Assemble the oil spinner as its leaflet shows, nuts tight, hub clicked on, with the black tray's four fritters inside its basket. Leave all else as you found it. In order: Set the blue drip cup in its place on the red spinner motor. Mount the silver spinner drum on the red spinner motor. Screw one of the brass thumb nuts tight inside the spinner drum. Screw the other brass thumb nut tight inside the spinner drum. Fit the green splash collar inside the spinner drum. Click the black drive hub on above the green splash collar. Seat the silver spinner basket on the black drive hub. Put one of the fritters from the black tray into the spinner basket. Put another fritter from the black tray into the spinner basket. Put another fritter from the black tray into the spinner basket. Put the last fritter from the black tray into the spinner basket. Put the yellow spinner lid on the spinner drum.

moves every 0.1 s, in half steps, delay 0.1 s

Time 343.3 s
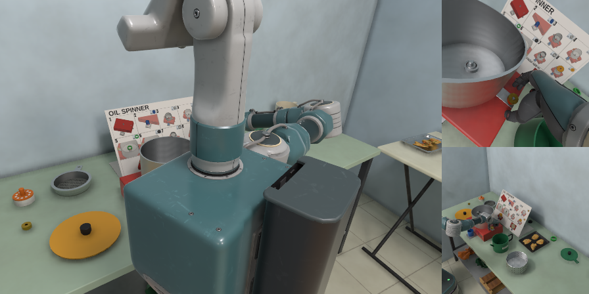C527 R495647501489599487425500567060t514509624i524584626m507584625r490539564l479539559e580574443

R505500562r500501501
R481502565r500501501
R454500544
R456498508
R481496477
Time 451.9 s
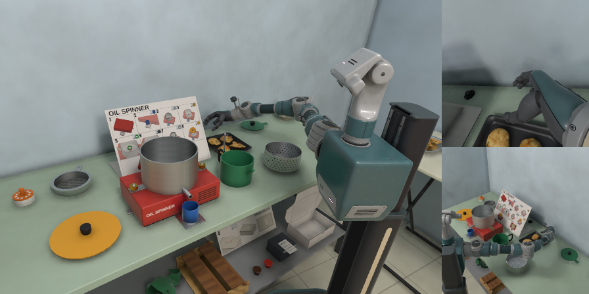C527 R499660620431562462449497586068t515505624i524588625m506588625r490540566l479539559e605610564

hold
hold
hold
R502496494
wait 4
Rt500497501i498504501m500491498
Rt500491500i495510500m499474487
Rt500486499i494513499m499458464
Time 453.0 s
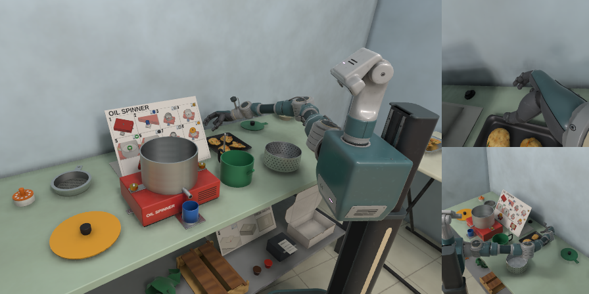C527 R499660619431562462449497586069t515503625i523591626m506583624r490540566l479539559e605610564

Rt500486498i493512498m500466458
Rm501482468
Rm501496485
Rm501498493
Rm500500495
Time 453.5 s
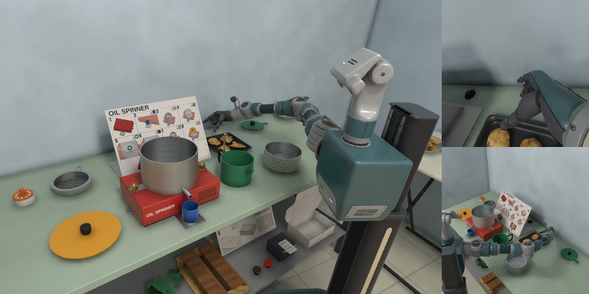C527 R499660619431562462449497586072t515488623i515605624m506543579r490540566l479539559e605610564

R498498494t500504501i500496501
R487500489502500498500t500510502i500491502
R477500483t500512501i500489501
R471500481502498496500t500513500i500487500
R471500481504498496500t500510500i500489500
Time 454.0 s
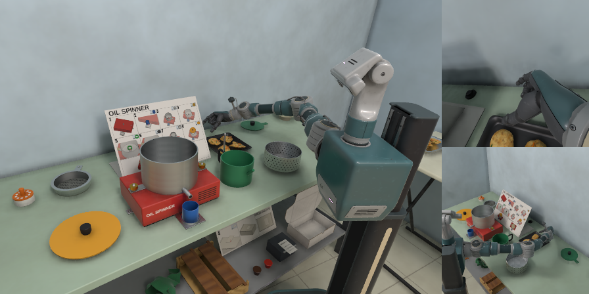C527 R496660618432563462449497586056t515498625i515595626m506543575r490540566l479539559e603609564

R469500479504498496500t500511500i500488500
R469502477504498496500t500513500i500488500
R469502479504500494500t500512500i500488500
R471502479504500494500t500510500i500489500
R469500477504500496500t500509500i500495500
